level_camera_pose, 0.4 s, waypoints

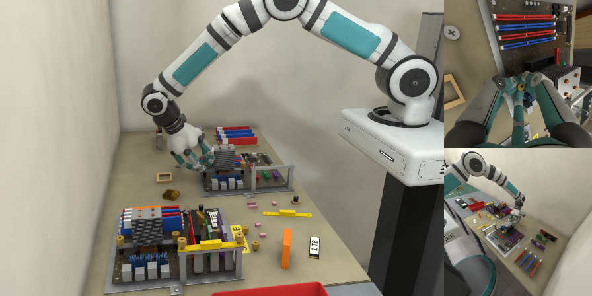R -52 481 1050, 48 85 23, 58 -10 -81, 13, tips 0 -11 147, 13 -7 148, 14 13 146, -7 12 146, -11 -3 146. Base. Camera 1332, 0 38 93, 100 -1 0
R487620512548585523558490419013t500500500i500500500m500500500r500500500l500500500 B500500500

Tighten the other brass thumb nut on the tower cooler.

R487621512548585524487533407000t500509495i487513490m489494495r504489494l510500495
